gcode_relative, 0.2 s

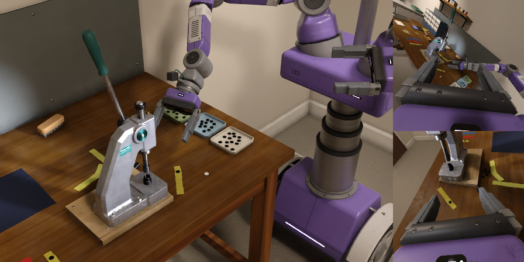R 660 -172 103, 78 27 -56, 33 -94 1, 94. L 462 199 361, 61 -79 -7, -72 -58 37, 94. Camera 1369 690 887, -56 -60 -57, -72 69 -2

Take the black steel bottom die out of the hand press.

T1 G91 G1 X20.5 Y-0.6 Z9.2 A0.9 B-2.1 C-5.8 S94.0
